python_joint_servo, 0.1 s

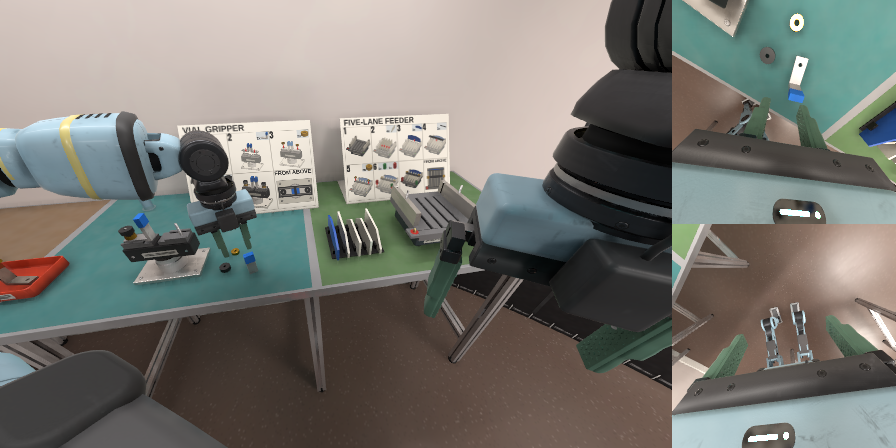R joints 132 21 -63 114 -66 113 -79, 359 -66 1085, 0 0 -100, 0 -100 0, 110. L joints -20 116 49 109 104 -81 -87, 470 377 923, 0 0 -100, 81 -58 0, 38. Torso joints 355. Base. Camera 212 33 1269, 74 30 -61, 37 -93 0
right.servo_j([2.310, 0.365, -1.102, 1.992, -1.149, 1.965, -1.382])
right.gripper.move(0.110)
left.servo_j([-0.353, 2.023, 0.857, 1.907, 1.812, -1.408, -1.526])
left.gripper.move(0.038)
torso.move(0.355)
base.move(0.000, 0.000, 0.000)

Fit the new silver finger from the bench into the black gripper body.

left.servo_j([-0.374, 2.060, 0.863, 1.864, 1.826, -1.392, -1.552])
left.gripper.move(0.039)
